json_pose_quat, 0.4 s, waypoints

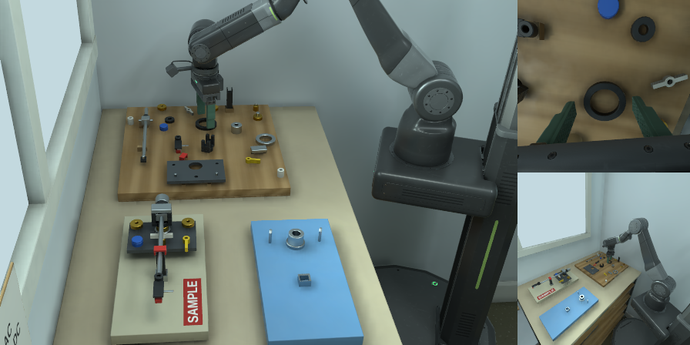R 635 58 52, 0 0 -100, 58 -82 0, 72. Base. Camera 162 1512 888, 18 -81 -55, -97 -24 4
{"arm": {"position": [0.635, 0.058, 0.052], "rotation": [0.000, -0.953, -0.304, 0.002], "gripper": 0.072}, "base": [0.000, 0.000, 0.000]}

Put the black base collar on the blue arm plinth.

{"arm": {"position": [0.635, 0.056, 0.038]}}
